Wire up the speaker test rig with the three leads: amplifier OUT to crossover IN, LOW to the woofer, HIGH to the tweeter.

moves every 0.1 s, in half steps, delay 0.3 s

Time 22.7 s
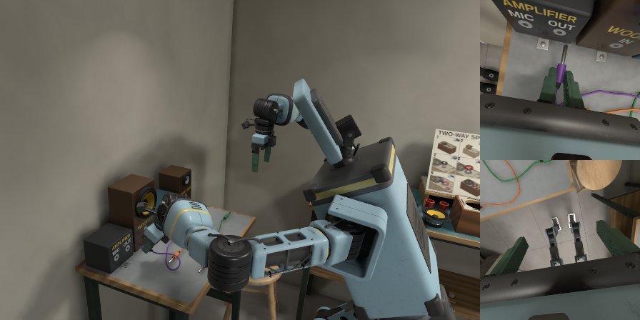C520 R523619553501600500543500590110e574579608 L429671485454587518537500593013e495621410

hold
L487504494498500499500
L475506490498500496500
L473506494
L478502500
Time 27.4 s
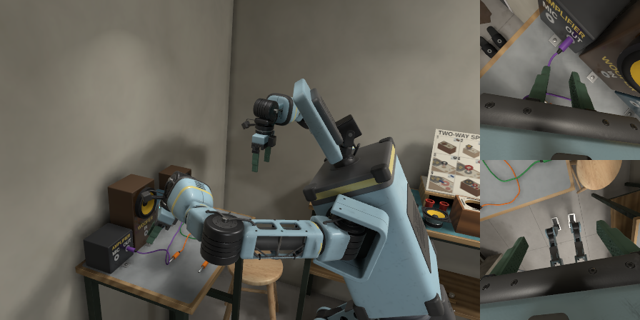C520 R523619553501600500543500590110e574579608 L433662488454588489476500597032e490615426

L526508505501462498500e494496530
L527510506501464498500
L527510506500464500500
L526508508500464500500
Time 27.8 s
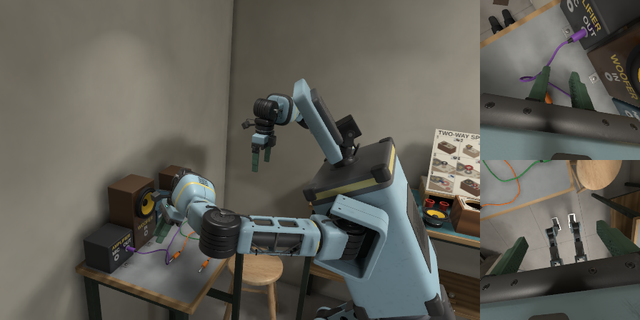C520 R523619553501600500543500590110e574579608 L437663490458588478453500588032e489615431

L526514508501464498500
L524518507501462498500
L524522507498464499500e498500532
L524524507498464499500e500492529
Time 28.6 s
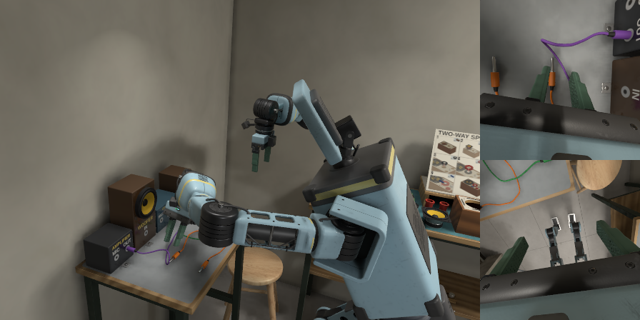C520 R523619553500600500543500590110e574579608 L449670493477588458412500548032e488616445

hold
hold
hold
L501518503502504501496
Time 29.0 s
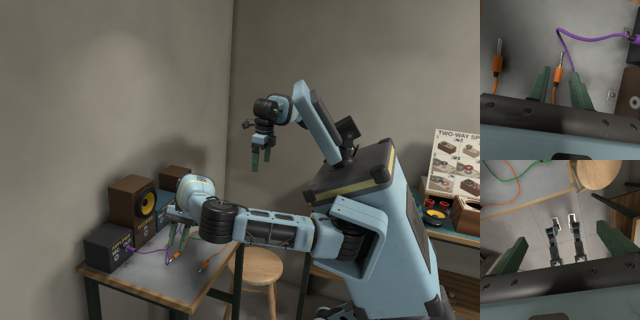C520 R523619553501600500543500590110e574579608 L452673494483588456407500537032e488616447

L499534504502506501500
L501538503
L499532502
L500524500
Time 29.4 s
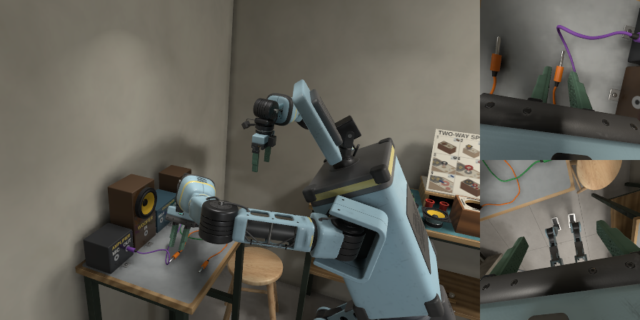C520 R523619553500600500543500590110e574579608 L452676494481588457408500539028e488618447

L500514500
L500506500
hold
hold
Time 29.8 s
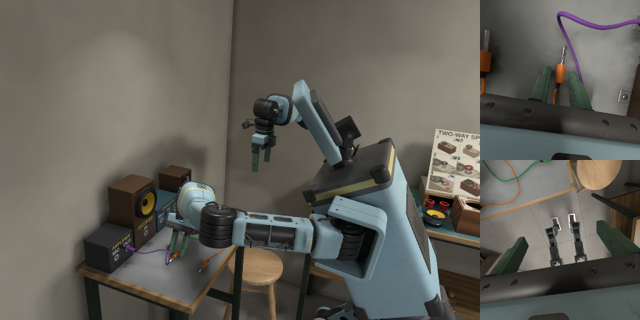C520 R523619553501600500543500590110e574579608 L452681494481588457408500540028e487620447

L500500500500500500472
hold
hold
hold
hold
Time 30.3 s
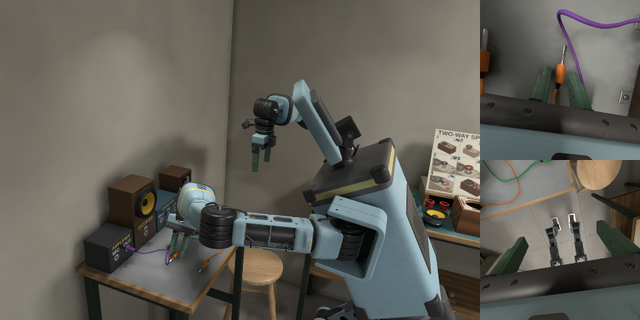C520 R523619553501600500543500590110e574579608 L451682494481588457408500540014e487621447

hold
L504486508
L507466514
L506432513e504460505
L502408508500502500500e507432504
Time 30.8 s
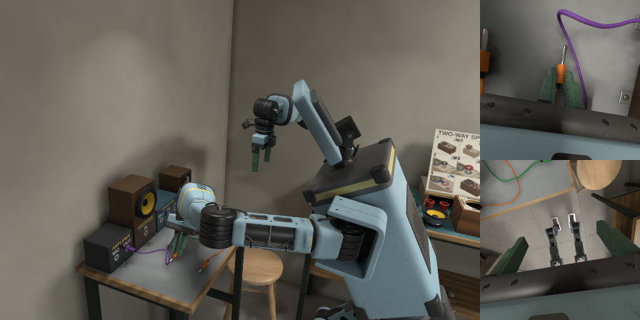C520 R523619553501600500543500590110e574579608 L452681495481588457408500539013e487620447

L502404516500510500500e513424506
L504418527500520500500e514430514
L506448538500530500500e511454519
L505468547500536500500
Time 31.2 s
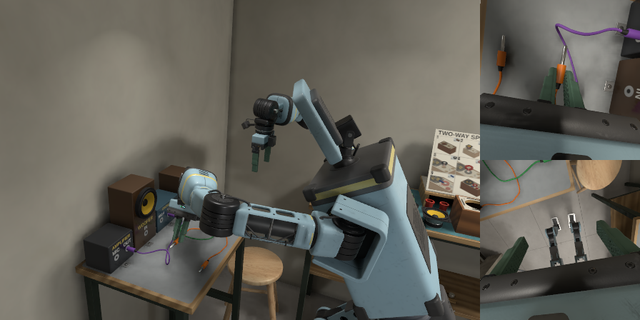C520 R523619553500600500543500590110e574579608 L452666497480588458409499541013e488612448

L505488549500538500500
L504490551500538500500
L505492549500540500500
L505492549500540500500
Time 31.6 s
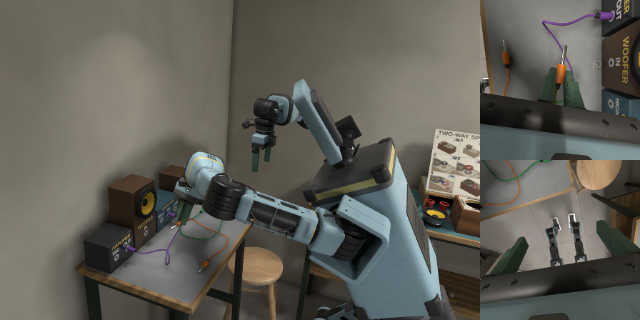C520 R523619553500600500543500590110e574579608 L454656507470589464423500563013e491602453

L505494549502538501500
L505496549502538501500e504492515
L505498549500540500500
L505498549500540500500
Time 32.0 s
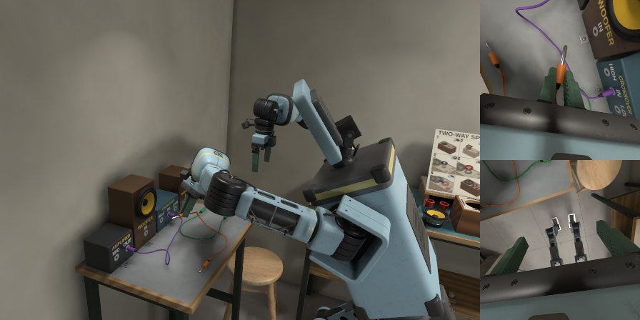C520 R523619553501600500543500590110e574579608 L455654516462589473441500581013e491601456

L505500549500538500500
L505500549500538500500
L505500549500538500500
L507500548502538501500
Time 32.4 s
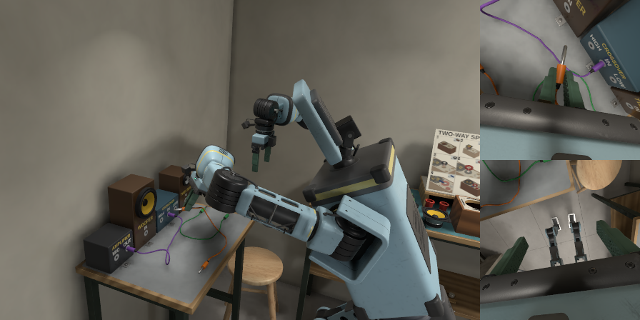C520 R523619553501600500543500590110e574579608 L456654528456589487470500596013e492601460

L507500548502538501500
L505502549500540500500
L505506549500540500500
L505510549502538501500
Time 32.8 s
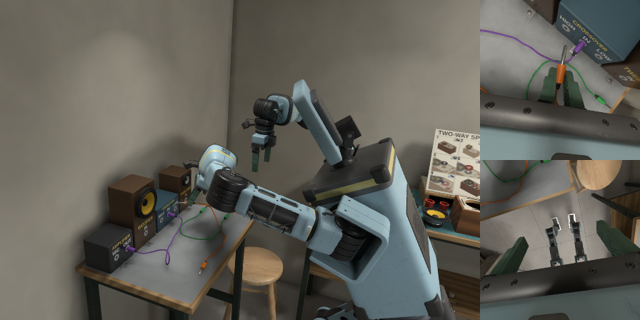C520 R523619553501600500543500590110e574579608 L457654539453589500499499600013e492602463

L504518548502536501500
L504530544500534500500
L499548531500524500500
L496562517500512500500e496530509
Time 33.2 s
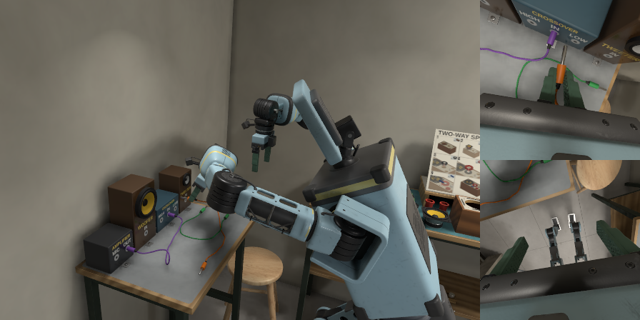C520 R523619553501600500543500590110e574579608 L458656549455588513527499596013e492605467

L496562507e498526503
L496550502
L497528501
hold
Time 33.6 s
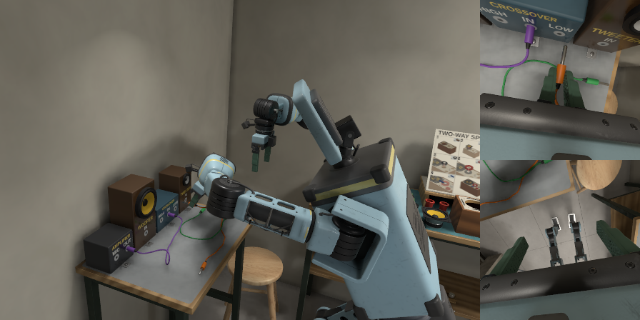C520 R523619553501600500543500590110e574579608 L457668554457589518538500593013e491612469

hold
hold
L488502497
L477506494
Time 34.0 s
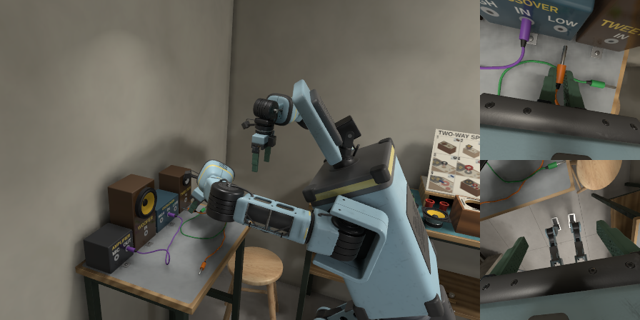C520 R523619553501600500543500590110e574579608 L457671554457589518538500593013e491614469

L473506494499500502500
L475504498
L482502502
L485500504
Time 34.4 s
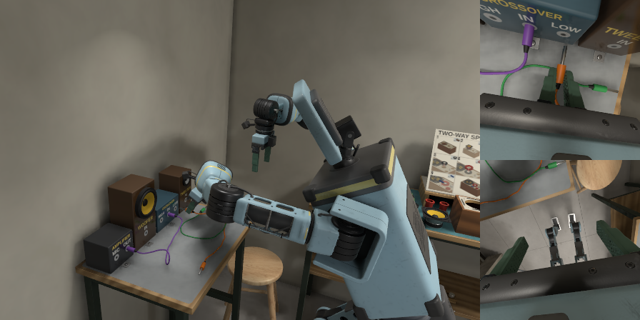C520 R523619553501600500543500590110e574579608 L454672553457589518538500593013e491614469

L487500506
L488500504
hold
L497500501
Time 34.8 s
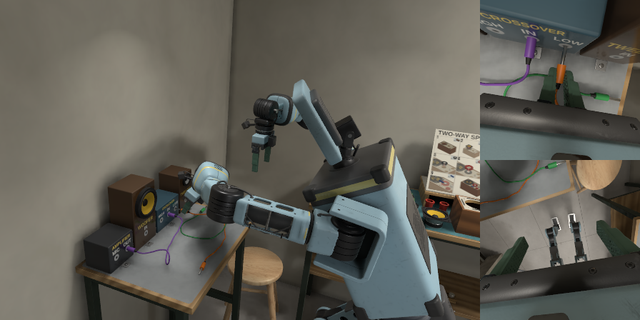C520 R523619553501600500543500590110e574579608 L450673554457588517538500593013e491616471

hold
hold
L491500503
L480498508
L476498510502500501500
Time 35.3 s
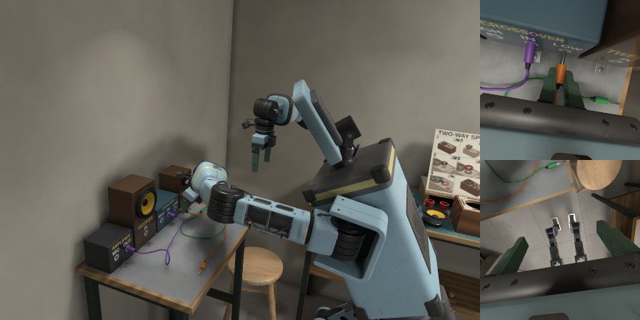C520 R523619553501600500543500590110e574579608 L449673554457588517538500593013e492616471

L473498511
L471498512
L468498512
L474500509
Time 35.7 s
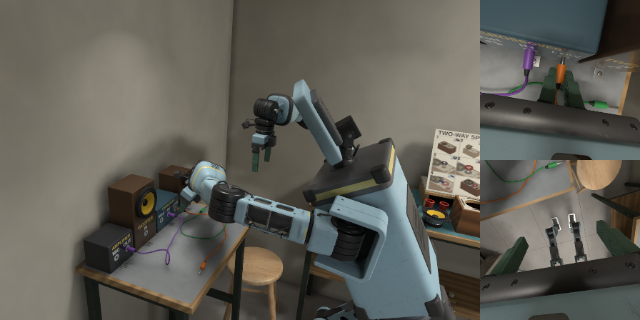C520 R523619552500600500543500590110e574579608 L446673555457589517537500593013e492617474

hold
hold
hold
L492500502e497490493
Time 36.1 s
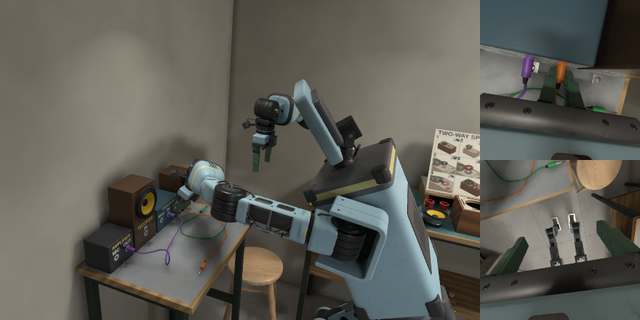C520 R524619552500600500543500590110e574579608 L444673556458589516537500593013e493618476

L501500498
L503500499
hold
hold
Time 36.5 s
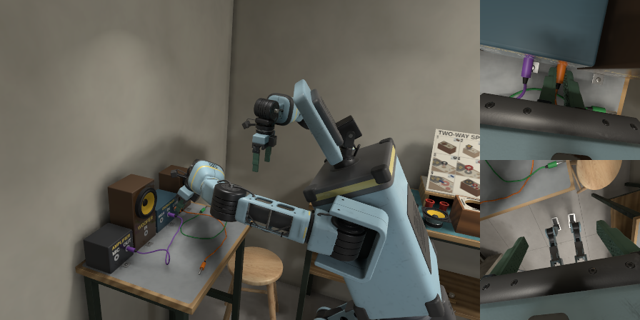C520 R523619553500600500543500590110e574579608 L444673556458589517537500593013e493617476

L503500499500502500519
hold
hold
hold
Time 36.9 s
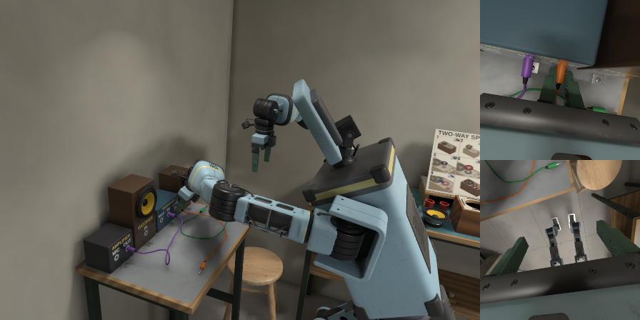C520 R523619553501600500543500590110e574579608 L444673556457588518537500593014e493617475

L504490498
L514472493500498500500
L521460480500490500500
L524464461500476500500
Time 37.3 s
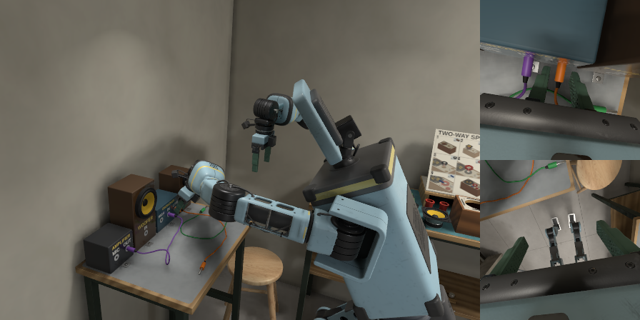C520 R523619553501600500543500590110e574579608 L444672556457588518538500592032e492616474

L523474448500466500500
L521482444499462502500
L520488446499462502500
L520490446500462500500e498480477
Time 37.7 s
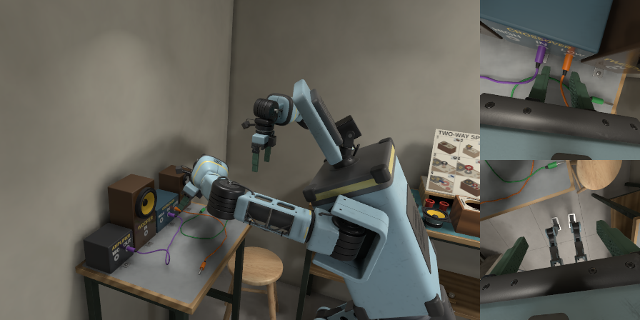C520 R523619553500600500543500590110e574579608 L449664549454588511523500597032e491611468

L521494444500462500500e499480480
L521496444498462499500
L520500446498464499500
L520500446500462500500
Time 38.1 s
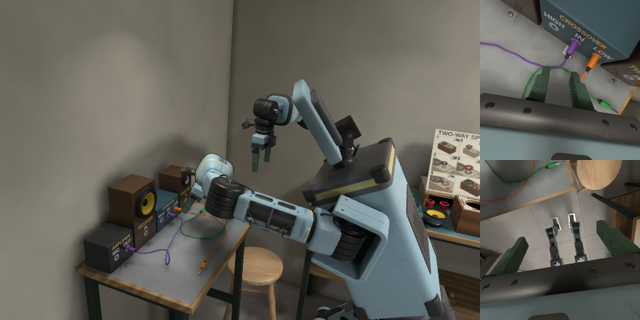C520 R523619553501600500543500590110e574579608 L454662537452587498495500600032e491607463

L521502444500462500500
L521502444500462500500
L521504447498462499500
L521504447497462501500e500494483
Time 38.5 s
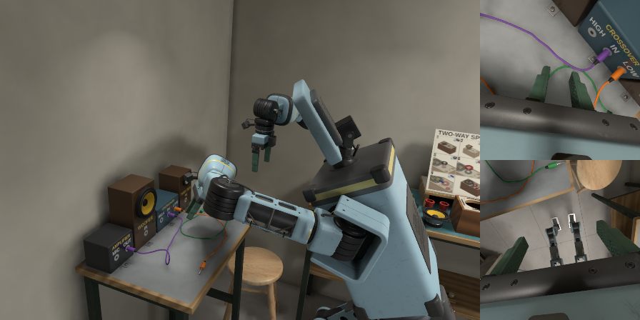C520 R523619553501600500543500590110e574579608 L457662526453587486471500596032e490606459

L521506447497462501500e500492478
L520506446500462500500
L521510444500462500500
L521510444498462499500e501492474
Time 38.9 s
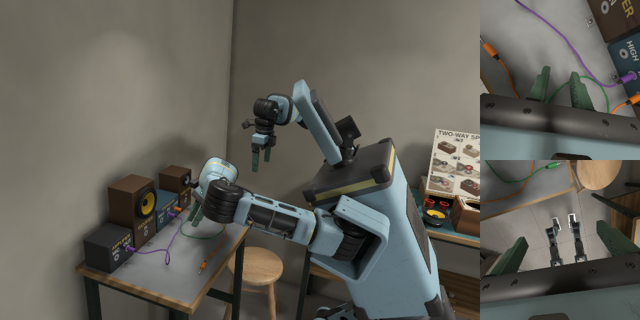C520 R523619553501600500543500590110e574579608 L462663515458587473446500584032e490606454

L521512444498462499500e503482481
L520510446499462502500e504484476
L522514445500462500500e505484472
L522516445498462499500e503490473
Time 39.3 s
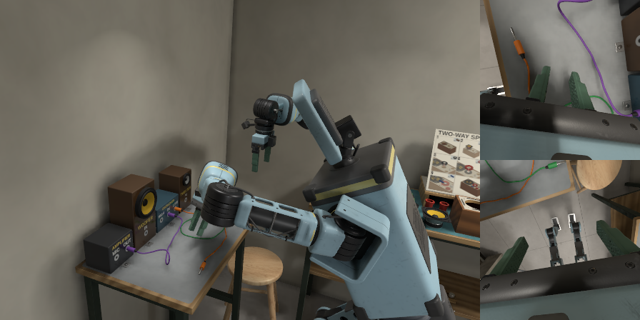C520 R523619553500600500543500590110e574579608 L467665501469587461422500563032e490604448

L520520446498464499500e500504471
L521526447498464499500e499512466
L517522453500468500500
L513516466500476500500
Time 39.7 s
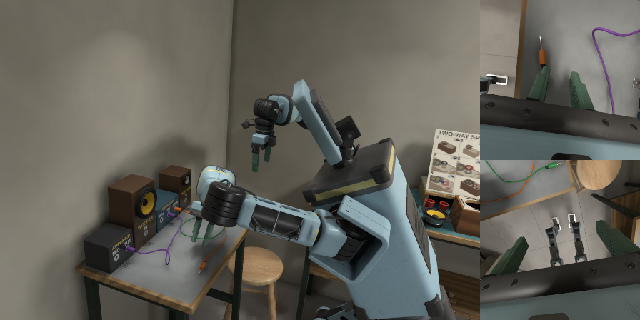C520 R523619553501600500543500590110e574580608 L472668490480586453408500539032e490602442

L509510480498484499500
hold
hold
hold
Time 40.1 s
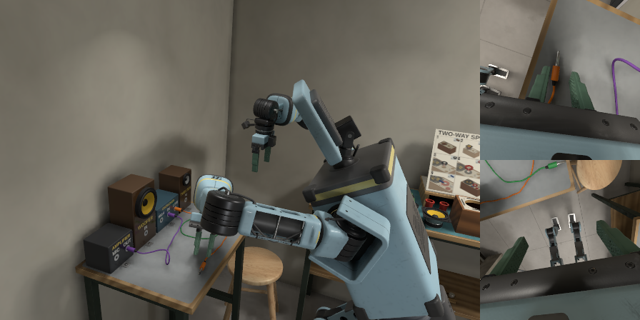C520 R523619552501600500543500590110e574580608 L475672482489586450402500521032e490604436

hold
L501518503502500501500
L502536504
L502540504
L501532503
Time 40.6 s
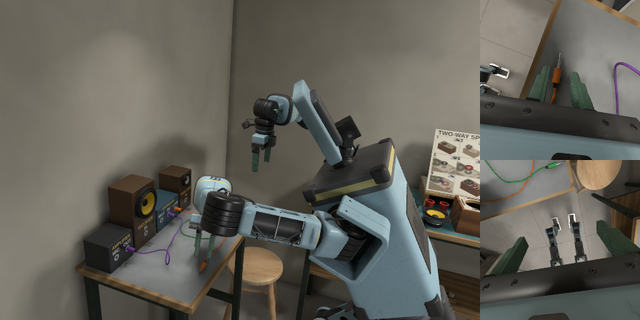C520 R523619553501600500543500590110e574579608 L475673482490586450402500520032e490605436

L502524501
L502514501
L500506500
hold
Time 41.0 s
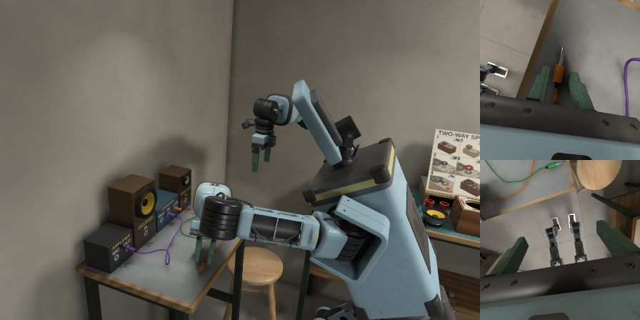C520 R523619553501600500543500590110e574579608 L475680483489586450402500520032e489609438

L500500500500500500468
L500500500
hold
hold
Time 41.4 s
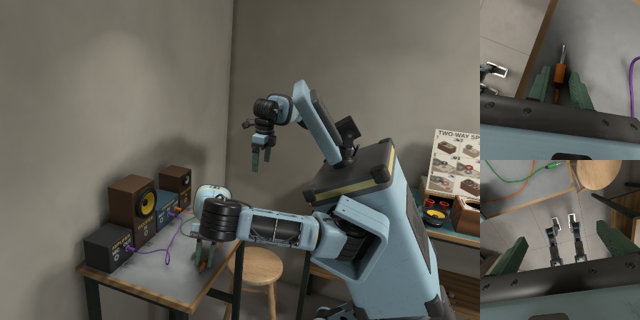C520 R523619553501600500543500590110e574579608 L475682483489586450402500520032e489610438

hold
hold
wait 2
L500478500500502500500
L496456502500506500500e506472494
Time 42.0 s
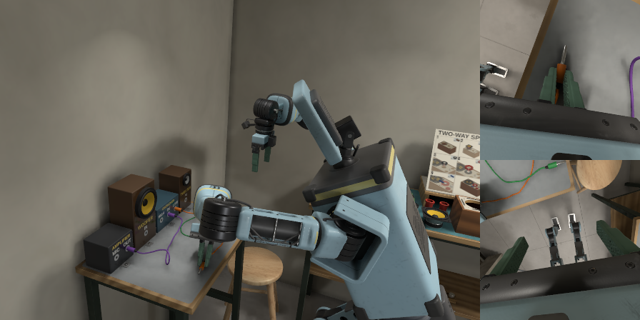C520 R523619553501600500543500590110e574579608 L475682483489586450402500520013e489610438

L487450508500518500500
L477456516500530500500
L472466520500538500500
L472474520499540502500
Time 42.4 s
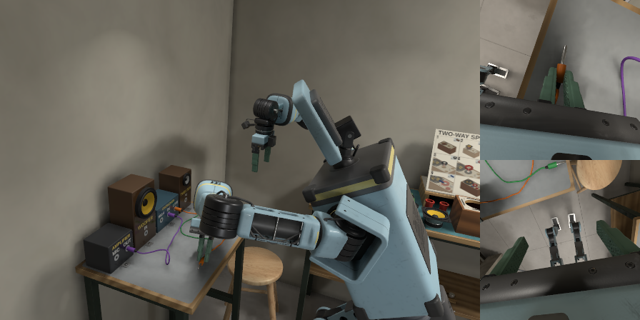C520 R523619553501600500543500590110e574580608 L474675483486586451404500527013e490605437

L472480520499538502500
L472482520502538501500
L472486520502540501500e504486493
L473488518500540500500
